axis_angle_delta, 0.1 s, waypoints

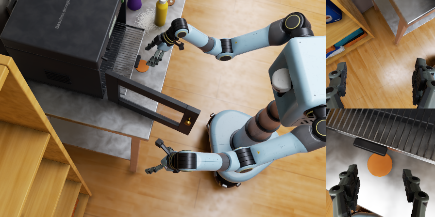R 669 -241 1069, 55 12 -83, 6 -99 -10, 75. L 682 264 1089, 37 -24 -90, -77 -61 -16, 104. Camera 837 600 2580, -13 -35 -93, -99 11 9

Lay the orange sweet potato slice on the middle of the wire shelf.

right position: 1.4 0.5 -2.3; rotation: -0.03 0.26 -0.96 0.5
left position: 0.0 0.0 0.0; rotation: 0.66 0.14 0.74 0.3
